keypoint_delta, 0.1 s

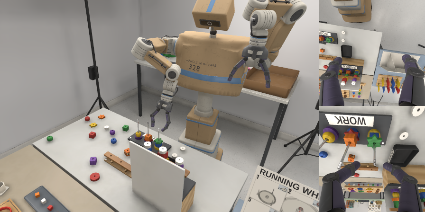R 2 677 969, -26 90 -36, 80 -1 -60, 50, tips 0 -34 146, 0 33 147. L 369 346 827, -1 100 -2, 90 0 -44, 126, tips 0 75 146, 0 -74 147. Base. Camera 1630, 1 49 87, 100 -1 0

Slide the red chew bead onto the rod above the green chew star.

R482453513495500504502501499t500499500i500500500 L500500500 B500500500
